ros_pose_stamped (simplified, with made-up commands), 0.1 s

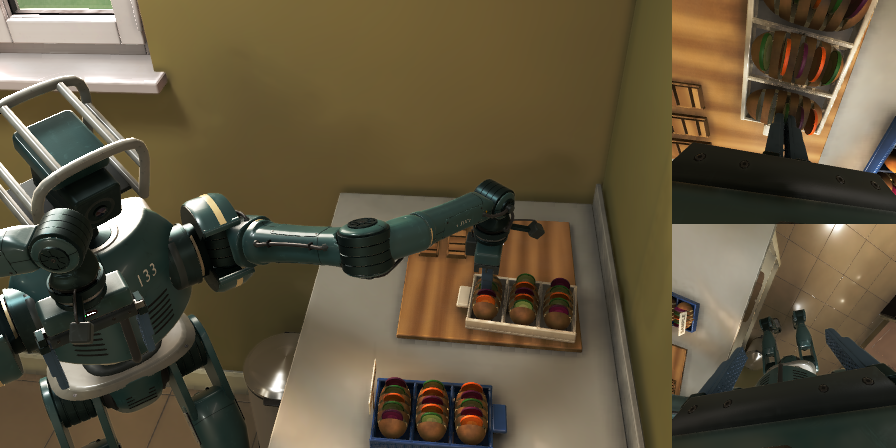R 348 -57 377, 0 0 -100, 0 -100 0, 110. L 272 677 80, -2 1 -100, 70 -71 -2, 4. Base. Camera 1137 -95 1136, -70 36 -62, 50 86 -7
right_pose: {position: {x: 0.3476, y: -0.0574, z: 0.3768}, orientation: {x: -1.000, y: 0.000, z: 0.000, w: 0.001}}
right_gripper: {position: 0.1100}
left_pose: {position: {x: 0.2717, y: 0.6773, z: 0.0805}, orientation: {x: -0.926, y: -0.378, z: 0.006, w: 0.007}}
left_gripper: {position: 0.0039}
base: {forward: 0.0000, left: 0.0000, turn_left: 0.000}

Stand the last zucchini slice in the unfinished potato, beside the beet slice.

right_pose: {position: {x: 0.3476, y: -0.0573, z: 0.3768}, orientation: {x: -1.000, y: 0.000, z: 0.000, w: 0.001}}
left_pose: {position: {x: 0.2715, y: 0.6773, z: 0.0805}, orientation: {x: -0.926, y: -0.378, z: 0.006, w: 0.007}}
left_gripper: {position: 0.0049}
base: {forward: -0.0002, left: -0.0001, turn_left: 0.000}
